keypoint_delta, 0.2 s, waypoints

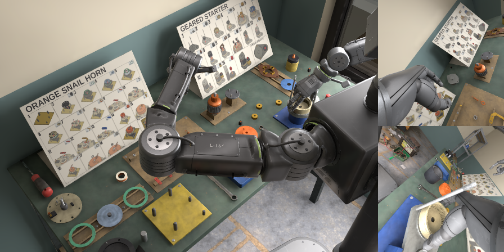R 398 1070 1075, -10 98 16, -85 0 -52, 81, tips 13 -11 103, 20 89 104, 5 89 105, -8 34 55, -18 33 50. L -25 892 971, 0 100 0, 25 0 -97, 19, tips 13 -17 104, 13 -62 105, 6 -36 62, -8 -34 55, -18 -33 50. Base. Camera 1164, -1 74 67, 100 1 0

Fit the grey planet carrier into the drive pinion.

R501488500t500499500i500500500m500500500l500500499 L500500500t500500501i500499500m500500500r500500500l500500500 B500500500
